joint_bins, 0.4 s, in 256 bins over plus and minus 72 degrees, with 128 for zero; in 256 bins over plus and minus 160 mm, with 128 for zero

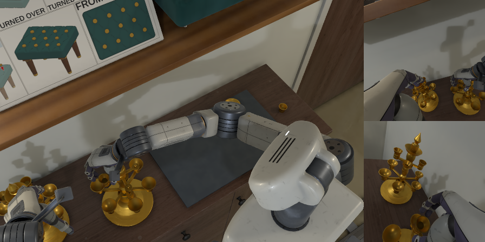R joints 68 -1 -67 88 42 -81 50, 525 185 246, -8 13 -99, 87 50 0, 44, tips 15 17 125, 24 76 126, 7 76 126, -10 41 58, -22 40 53. L joints 85 85 -34 113 105 -95 41, 400 361 521, 0 -34 -94, -100 0 0, 96, tips 15 12 123, 21 -106 124, 4 -106 125, -13 -107 122, -28 -104 102. Torso joints 750. Base. Camera -28 391 1351, 41 -39 -83, -68 -73 1

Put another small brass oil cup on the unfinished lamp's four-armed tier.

128 128 128 128 128 128 128 120 128 129 128 128 128 128 128 128 128 128 128 130 129 127 132 128 128 128 128 128 128 128 255 128 128 128 128 128 128 128 128 128 128 128 128 128 128 128 128 128 128 128
